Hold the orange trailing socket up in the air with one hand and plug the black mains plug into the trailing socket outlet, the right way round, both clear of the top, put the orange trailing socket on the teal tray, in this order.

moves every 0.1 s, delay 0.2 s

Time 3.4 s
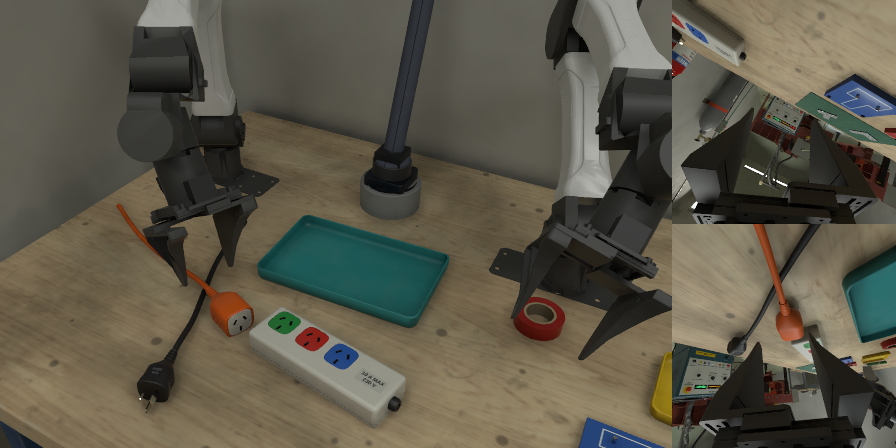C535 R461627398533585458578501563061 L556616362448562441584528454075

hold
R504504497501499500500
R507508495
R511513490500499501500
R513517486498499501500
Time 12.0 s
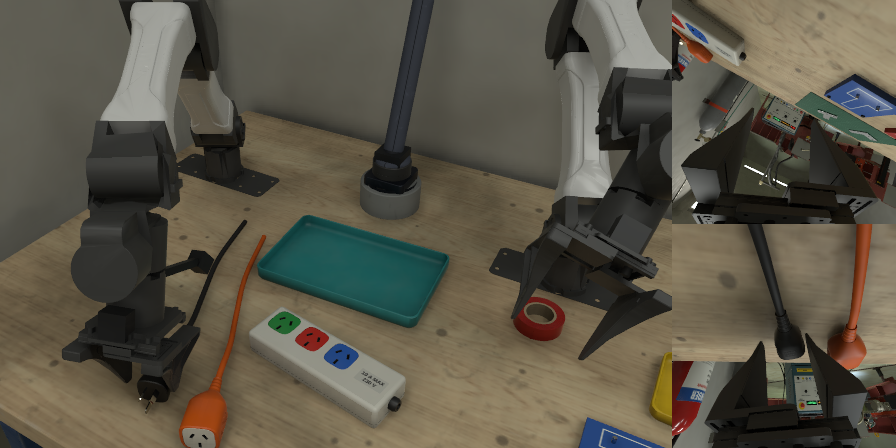C535 R450639364491592463599503483053 L556616362448562441584528454075

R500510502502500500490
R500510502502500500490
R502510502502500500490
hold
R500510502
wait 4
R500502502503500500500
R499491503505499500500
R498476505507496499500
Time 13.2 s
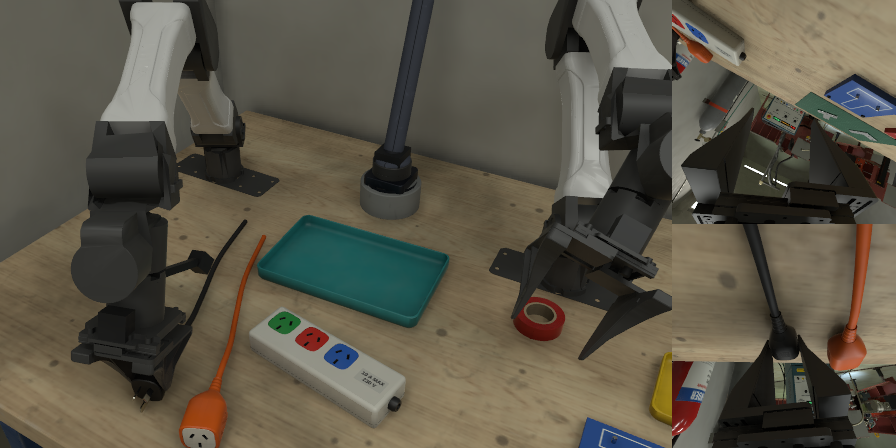C535 R450639364491592463599503483035 L556616362448562441584528454075

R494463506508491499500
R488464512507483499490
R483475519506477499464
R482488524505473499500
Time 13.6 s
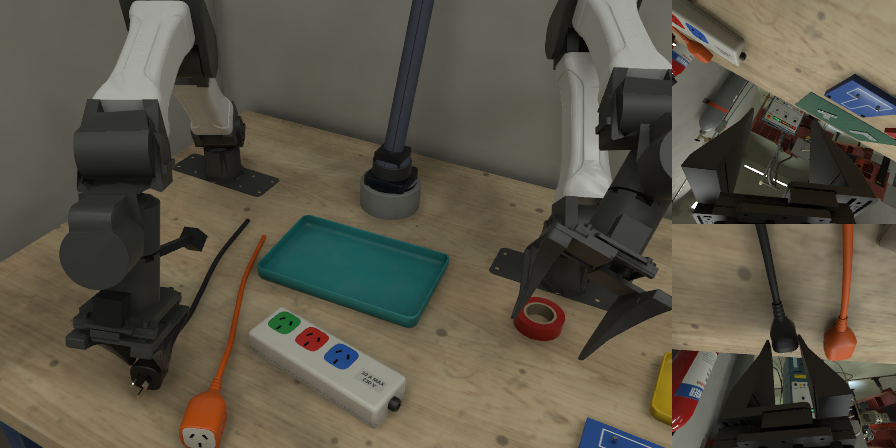C535 R448630366493595470599504489036 L556616362448562441584528454075

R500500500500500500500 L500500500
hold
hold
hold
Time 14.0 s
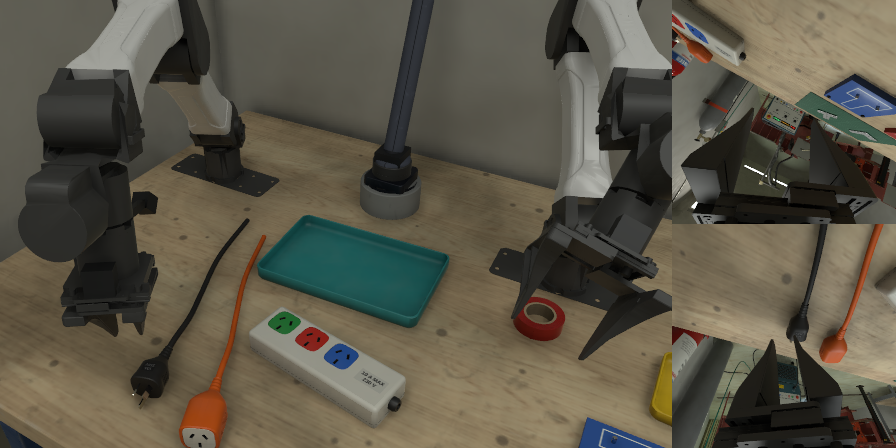C535 R444626371499597475599504511025 L555616362448562441584528454075

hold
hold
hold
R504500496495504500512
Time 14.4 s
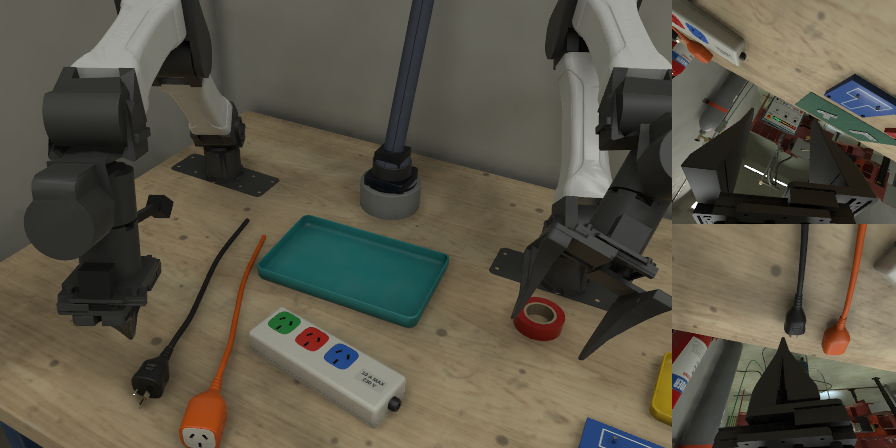C535 R445625369497596473600504504000 L555616362448562441584528454075

R507499494491509500540
R509501495485514500540
R510502495481517500532
R507500497483514500500
